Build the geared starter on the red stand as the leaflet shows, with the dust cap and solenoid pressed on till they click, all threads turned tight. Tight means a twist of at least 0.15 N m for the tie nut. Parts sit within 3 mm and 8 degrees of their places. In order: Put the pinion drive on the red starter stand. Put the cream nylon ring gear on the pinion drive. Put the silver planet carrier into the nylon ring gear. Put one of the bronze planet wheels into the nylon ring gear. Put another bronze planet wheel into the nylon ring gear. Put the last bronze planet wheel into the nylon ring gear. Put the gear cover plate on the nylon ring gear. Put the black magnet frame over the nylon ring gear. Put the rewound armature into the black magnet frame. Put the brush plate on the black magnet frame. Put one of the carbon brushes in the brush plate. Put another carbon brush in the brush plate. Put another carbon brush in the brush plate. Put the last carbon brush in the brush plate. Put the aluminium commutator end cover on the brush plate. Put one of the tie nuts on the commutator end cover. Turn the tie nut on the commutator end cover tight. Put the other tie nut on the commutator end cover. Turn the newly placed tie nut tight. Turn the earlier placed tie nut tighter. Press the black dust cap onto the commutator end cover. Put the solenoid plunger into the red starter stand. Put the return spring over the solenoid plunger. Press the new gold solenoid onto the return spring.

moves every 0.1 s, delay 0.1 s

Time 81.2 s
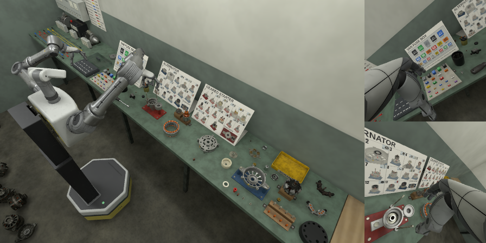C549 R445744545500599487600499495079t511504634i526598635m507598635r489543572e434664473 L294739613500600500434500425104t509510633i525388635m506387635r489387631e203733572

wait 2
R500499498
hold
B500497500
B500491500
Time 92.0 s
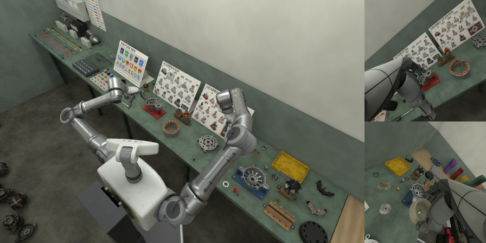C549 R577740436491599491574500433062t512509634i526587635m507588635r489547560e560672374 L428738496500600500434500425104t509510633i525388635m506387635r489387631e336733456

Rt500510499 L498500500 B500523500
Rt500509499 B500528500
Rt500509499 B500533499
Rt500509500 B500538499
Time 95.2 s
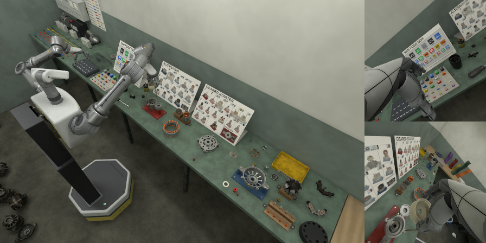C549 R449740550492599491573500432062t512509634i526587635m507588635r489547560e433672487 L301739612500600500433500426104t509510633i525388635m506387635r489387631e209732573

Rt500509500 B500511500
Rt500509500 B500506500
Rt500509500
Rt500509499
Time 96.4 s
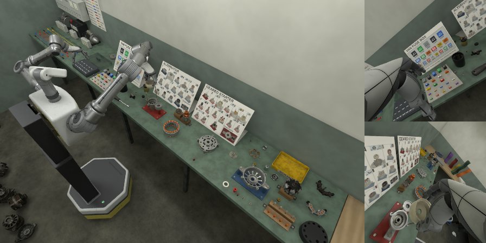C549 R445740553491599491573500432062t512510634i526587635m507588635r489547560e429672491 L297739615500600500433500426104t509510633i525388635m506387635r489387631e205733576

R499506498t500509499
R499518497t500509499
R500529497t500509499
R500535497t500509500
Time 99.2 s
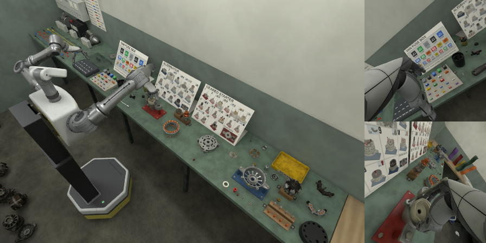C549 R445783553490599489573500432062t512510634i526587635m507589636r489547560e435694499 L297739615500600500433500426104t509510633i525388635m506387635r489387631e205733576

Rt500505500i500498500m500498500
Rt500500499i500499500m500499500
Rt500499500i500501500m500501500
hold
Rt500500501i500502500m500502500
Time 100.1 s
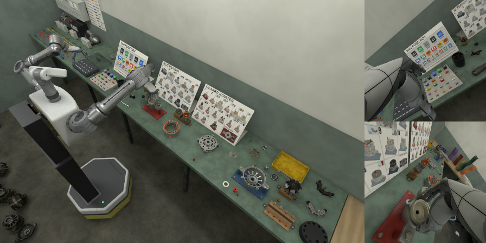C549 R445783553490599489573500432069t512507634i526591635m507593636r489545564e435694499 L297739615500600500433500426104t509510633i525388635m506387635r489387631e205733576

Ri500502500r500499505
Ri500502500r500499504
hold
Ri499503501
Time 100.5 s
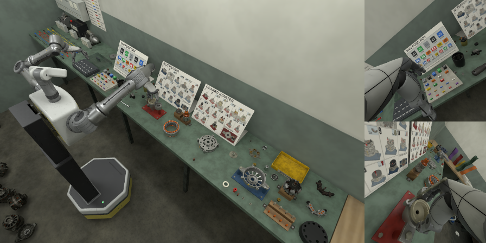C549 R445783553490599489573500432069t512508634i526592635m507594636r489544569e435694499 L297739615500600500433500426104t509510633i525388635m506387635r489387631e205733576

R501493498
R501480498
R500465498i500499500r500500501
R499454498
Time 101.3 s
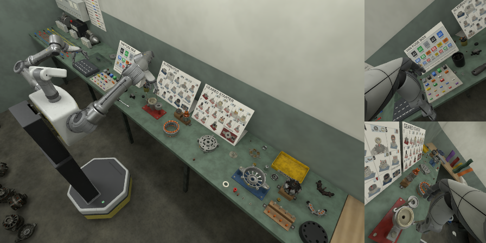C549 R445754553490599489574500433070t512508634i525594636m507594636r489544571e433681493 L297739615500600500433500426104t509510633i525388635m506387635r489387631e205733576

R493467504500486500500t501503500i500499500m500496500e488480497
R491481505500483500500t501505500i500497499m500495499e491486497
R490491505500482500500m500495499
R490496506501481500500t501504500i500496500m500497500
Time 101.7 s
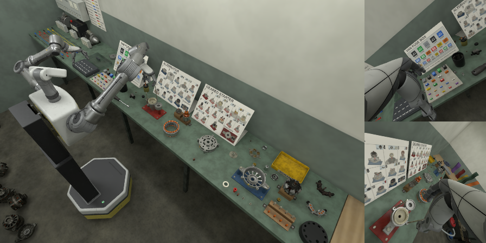C549 R442742555492599486587500450063t512512634i525591635m507590635r489544571e428671491 L297739615500600500433500426104t509510633i525388635m506387635r489387631e205733576

R490497506501481500500t500502500i500499500m500499500
R490498505500481500500t500506500i500497500m499497500r500500498
R490500505500481500500t500501500m500499500r500499500
R489500506501481500500t500503500i500497500m500498500r500500499
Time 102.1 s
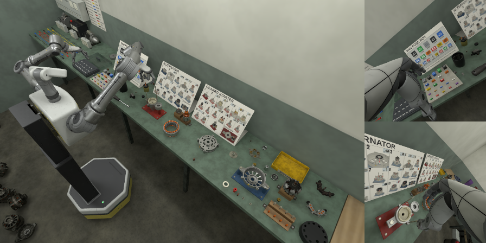C549 R438742558497599485598500478055t513516634i525588635m507587635r489544570e427668489 L297739615500600500433500426104t509510633i525388635m506387635r489387631e205733576

R490500506501481500500t500498500i501499500m500501500r500500501
R490500505501481500500
R490501505501482501500
R490501505501482501500
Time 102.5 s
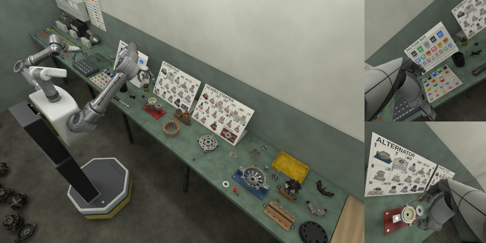C549 R433742562501599485600500507056t513515634i526587635m507587635r489544571e427666486 L297739615500600500433500426104t509510633i525388635m506387635r489387631e205733576

R490500506501481500500
R490500506501481500500
R490501505501481501500e503499495
R490501505501481501500
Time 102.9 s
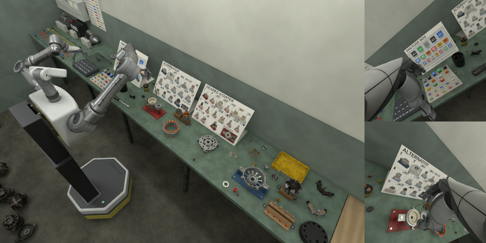C549 R429743565505599486594500535056t513515634i526587635m507587635r489544571e429666484 L297739615500600500433500426104t509510633i525388635m506387635r489387631e205733576

R490500505501481500500
R490500505501481500500
R490501505501481501500
R490500505501482501500
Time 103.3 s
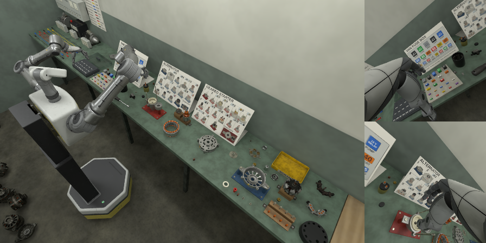C549 R424743569509599489577500564056t513515634i526587635m507587635r489544571e432666480 L297739615500600500433500426104t509510633i525388635m506387635r489387631e205733576

R490500505501481501500
R490501505500481501500
R491501505500481501500
R491500505501481501500
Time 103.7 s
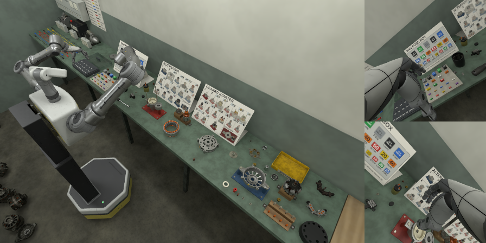C549 R419744572511599492555501584056t513515634i526587635m507587635r489544571e436669478 L297739615500600500433500426104t509510633i525388635m506387635r489387631e205733576

R492501504501483501500
R492500504501485500500
R494500503501488500500
R495500502501491501500
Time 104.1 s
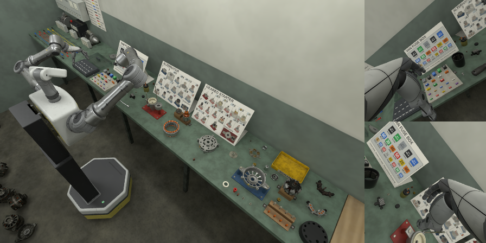C549 R416744575513599495534500594056t513515634i526587635m507587635r489544571e439673477 L297739615500600500433500426104t509510633i525388635m506387635r489387631e205733576

R497500500500495501500
hold
hold
hold
B501495500
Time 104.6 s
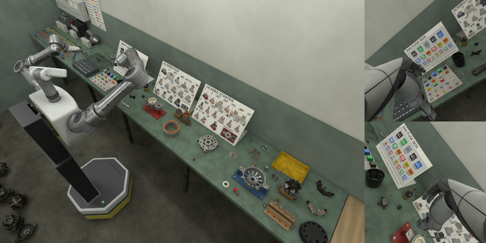C549 R415745575512599496530500595056t513515634i526587635m507587635r489544571e440674476 L297739615500600500433500426104t509510633i525388635m506387635r489387631e205733576

B504486500
B507476500
B509466499
B511458499
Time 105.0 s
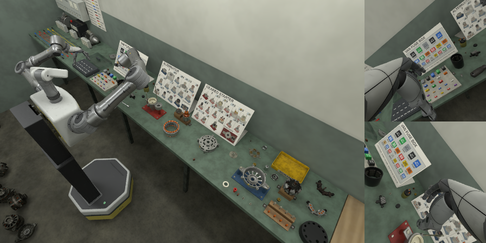C549 R422744572513599496530500595056t513515634i526587635m507587635r489544571e449674471 L303739612500600500433500426104t509510633i525388635m506387635r489387631e215732572

B513451499
B515444499
B517440499
B517437498
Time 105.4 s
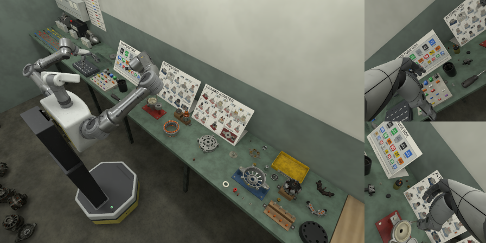C549 R440744562512599496530500595056t513515634i526587635m507587635r489544571e465674463 L322739603500600500433500426104t509510633i525388635m506387635r489387631e231732564

B517436498
B517436499
B517438499
B516441498
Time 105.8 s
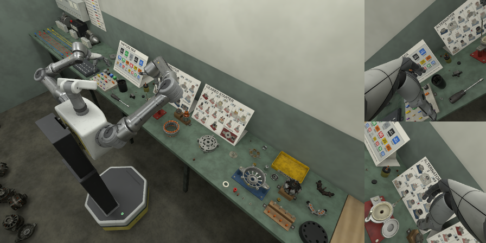C549 R467745548512599496531500595056t513515634i526587635m507587635r489544571e491674449 L349739589500600500432500426104t509510633i525388635m506387635r489387631e257732551

B515446498
B513453499
B510460499
B508469499
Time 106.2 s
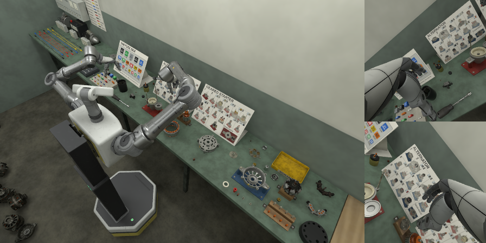C549 R492745535512599496531500595056t513515634i526587635m507587635r489544571e516674435 L374739577500600500432500427104t509510633i525388635m506387635r489387631e283733538

B506479500
B503489500
hold
hold
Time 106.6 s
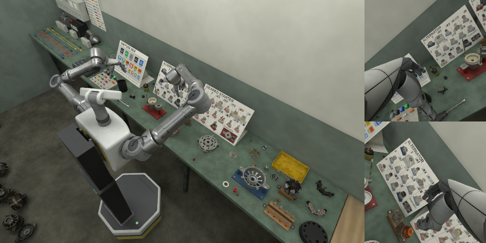C549 R499745531512599496531500595056t513515634i526587635m507587635r489544571e522674432 L381738573500600500432500427104t509510633i525388635m506387635r489387631e289733535

hold
hold
hold
hold
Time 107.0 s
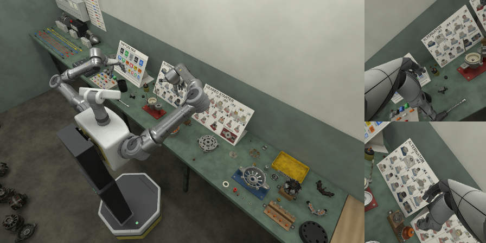C549 R499744531512599496531500595056t513515634i526587635m507587635r489544571e522674432 L381739573500600500432500427104t509510633i525388635m506387635r489387631e289732535

hold
hold
R498511499
R498523500500499500500
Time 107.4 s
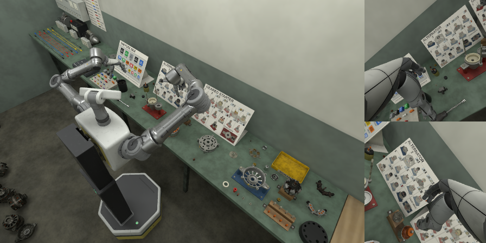C549 R499745531512599496531500595056t513515634i526587635m507587635r489544571e522674433 L381739573500600500432500427104t509510633i525388635m506387635r489387631e289733535

R497533501
R497540501501499500500
R497544501
R498545499
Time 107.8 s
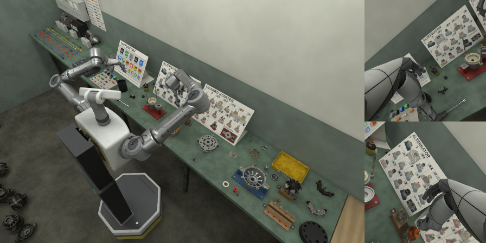C549 R497761532512599496530500595056t513515634i526587635m507587635r489544571e523682438 L381739573500600500432500427104t509510633i525388635m506387635r489387631e289733535

R499543498e500519515
R499538498
R499530498
R500521499
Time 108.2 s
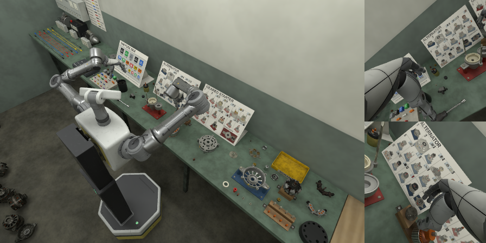C549 R497778533512599496530500596056t513515634i526587635m507587635r489544571e523688443 L381739573500600500432500427104t509510633i525388635m506387635r489387631e289733535

R500512498
hold
hold
hold
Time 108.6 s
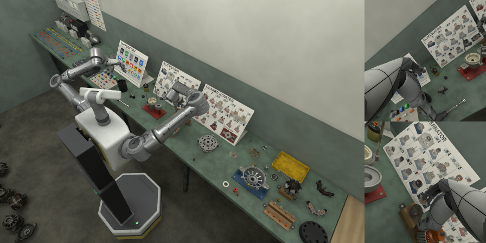C549 R497784533512599496530500595056t513515634i526587635m507587635r489544571e524691445 L381739573500600500432500427104t509510633i525388635m506387635r489387631e289733535

hold
R502507501
R503514503
R502516502500501500500
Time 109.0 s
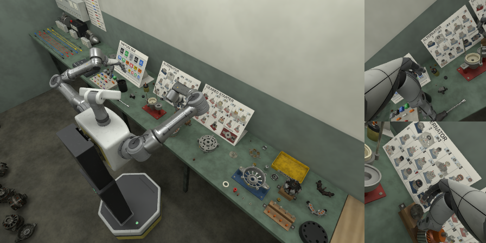C549 R497786533512599496530500596056t513515634i526587635m507587635r489544571e524692445 L381739573500600500432500427104t509510633i525388635m506387635r489387631e289733535

R501514500
R500513498500500500500
R500512498
R500507498
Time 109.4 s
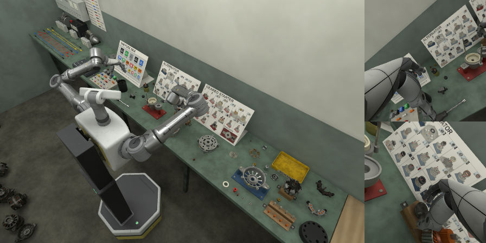C549 R498793534512599496530501595056t513515634i526587635m507587635r489544571e524697448 L381739573500600500432500427104t509510633i525388635m506387635r489387631e289733535

hold
hold
Rt500502500i500498500m500499500
Rt501505500i500495500m500495500
hold
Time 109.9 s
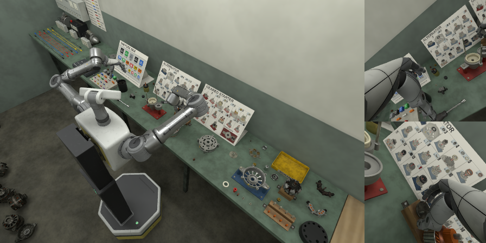C549 R498794534512599496530500595055t513516634i526586635m507587635r489544571e524698448 L381739573500600500432500427104t509510633i525388635m506387635r489387631e289733535

Rt501504500i500495500m500495500
Rt501504500i500495500m500495500
Ri500495500m500495500
Rt500499500i499500500m500495500
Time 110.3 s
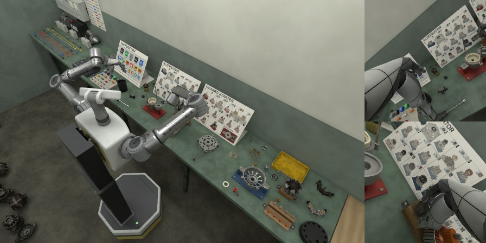C549 R498794534512599496530500595044t514520634i526579635m507580635r489544571e524698448 L381739573500600500432500427104t509510633i525388635m506387635r489387631e289733535

Rt500503500i499499500m500499500
Rt501510498i499497499m500498499r500500498
Rt501516497i500494499m500496498r500500497
Rt501515497i500493499m500494498r500500497
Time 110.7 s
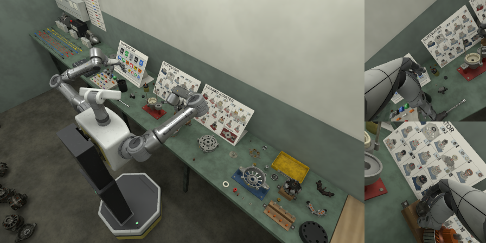C549 R498794534512599496530500595042t514521634i526579635m507579635r489544570e524698448 L381739573500600500432500427104t509510633i525388635m506387635r489387631e289733535

Rt501514498i499492499m500493498r500500497
Rt501514498r500500497
Rt501514498r500500497
Rt501514498r500501497
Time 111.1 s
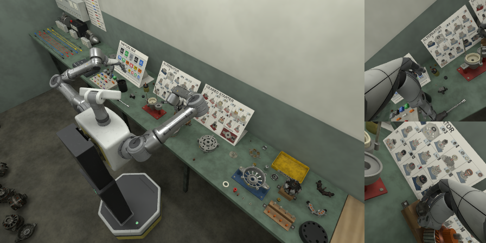C549 R498794534512599496530500595041t514521634i526579635m507579635r489544566e524698448 L381739573500600500432500427104t509510633i525388635m506387635r489387631e289733535

Rt501514498r500501497
Rt501514498r500501497
R500497499t501514497r500501497
R500485499t501514497
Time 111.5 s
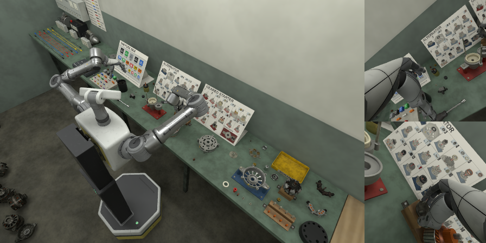C549 R498794534512599496530500595041t514521634i526579635m507579635r489545562e524698448 L381739573500600500432500427104t509510633i525388635m506387635r489387631e289733535

R500471499t501514497r500501498
R500457498t501514498r500501499
R500449498t501514498
R501445497500502500500t501514498
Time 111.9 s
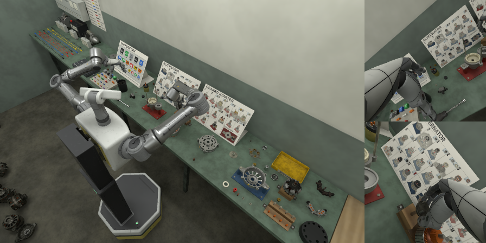C549 R498777534512599496530500595041t514521634i526579635m507579635r489546560e523688443 L381739573500600500432500427104t509510633i525388635m506387635r489387631e289733535

R502445496500506500500t501514497e493471488
R504453493500511500500t501514497e490472492
R506462491500516500500t501514497
R507471490500519500500t501514498
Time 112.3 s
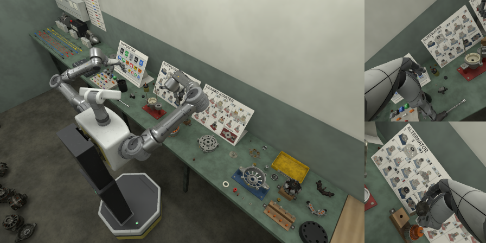C549 R499759532512599495542500591041t514521634i526579635m507579635r489546560e521679439 L381739573500600500432500427104t509510633i525388635m506387635r489387631e289733535

R508478489499520500500t501514498
R508483489499520500500t501514498
R508486489500519500500t501514497
R507488489500519499500t501514497
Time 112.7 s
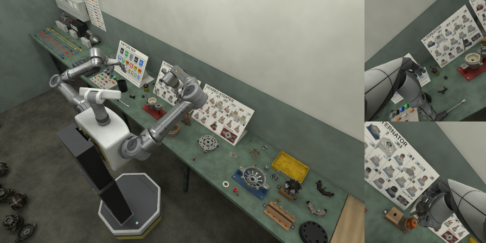C549 R502750527509599492567500575041t514521634i526579635m507579635r489546560e517672437 L381739573500600500432500427104t509510633i525388635m506387635r489387631e289732535

R507489489499520499500t501514497
R508489490499519499500t501514498
R508490489500519500500t501514498
R508490489500519500500t501514498
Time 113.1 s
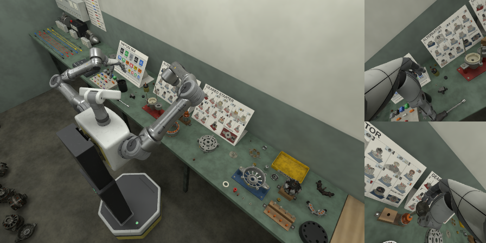C549 R505746523507599489585500552041t514521634i526579635m507579635r489546560e514668438 L381739573500600500432500427104t509510633i525388635m506387635r489387631e289732535

R508491489499519500500t501514497
R508491489499520499500t501514497
R508490489500519499500t501514497e491495506
R508490489500519500500t501514498
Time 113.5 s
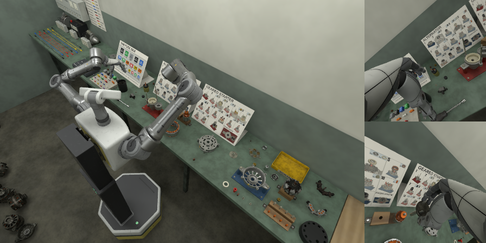C549 R509742519503599488597500525041t514521634i526579635m507579635r489546560e511666440 L381739573500600500432500427104t509510633i525388635m506387635r489387631e289732535

R508490489500519500500t500514498
R508491488499519500500t500514498
R508491488499519500500t501514497
R507491489500519499500t501514497
